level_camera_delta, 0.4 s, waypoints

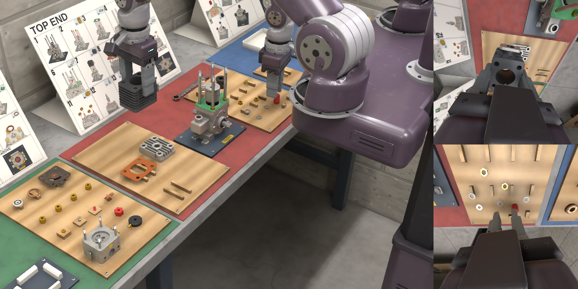R 172 846 1397, 0 100 0, 43 0 90, 25. L -172 727 1215, -1 100 1, 78 1 -63, 58. Base. Camera 1771, 1 59 80, 100 -2 0

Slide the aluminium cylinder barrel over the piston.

R500500500 L586418527500496499487 B500500500
